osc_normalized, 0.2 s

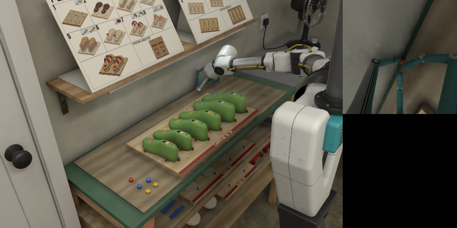R 806 -578 14, 66 -9 -74, -73 10 -67, 8, tips 0 0 200, 14 8 146, -14 8 146. Base. Camera -148 606 785, 59 -61 -53, -74 -67 -5

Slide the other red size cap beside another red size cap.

[-0.016, 0.000, -0.001, 0.000, 0.000, 0.000, 0.90, 0.000, 0.000, 0.000, 0.000, 0.000, 0.000, 0.000, 0.000, 0.000, 0.000, 0.000, 0.000]
